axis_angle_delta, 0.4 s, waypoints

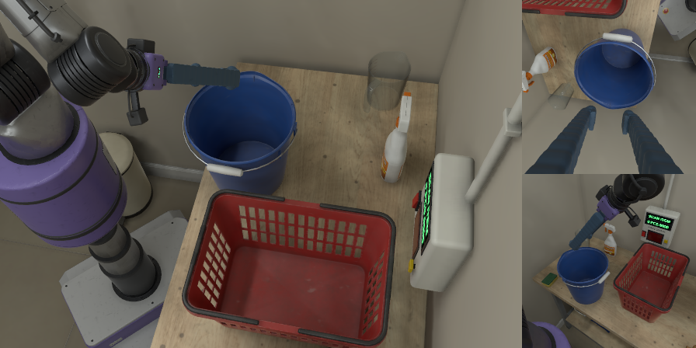R 404 -233 462, 56 35 -75, -65 75 -13, 58. Camera 128 -962 1318, 23 46 -86, 84 -55 -7

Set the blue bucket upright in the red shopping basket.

position: -3.7 -1.0 -5.2; rotation: -0.48 0.20 0.86 25.4
